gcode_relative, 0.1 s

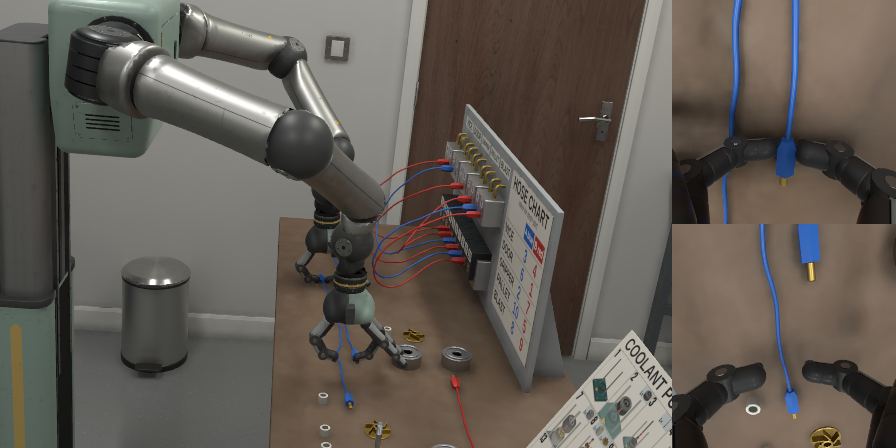R 499 -185 42, 4 -2 -100, 100 0 4, 26, tips 0 -23 129, 23 101 131, 0 21 130, -23 103 129. L 470 252 -1, 4 2 -100, -98 -17 -4, 12, tips 0 17 127, 23 -99 133, 0 -12 130, -23 -99 132. Base. Camera 360 -1587 818, 6 94 -34, 100 -3 9

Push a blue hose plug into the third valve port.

T1 G91 G1 X0.0 Y0.0 Z0.0 A0.0 B0.0 C0.0 S25.5
T2 G91 G1 X-0.4 Y0.6 Z0.5 A0.0 B0.0 C0.0 S0.0
T2 M100 (thumb) 0.0 -2.9 -2.5
T2 M100 (index) 0.0 3.3 2.2
T2 M100 (middle) 0.0 4.7 -4.7
T2 M100 (ring) 0.0 3.8 2.9
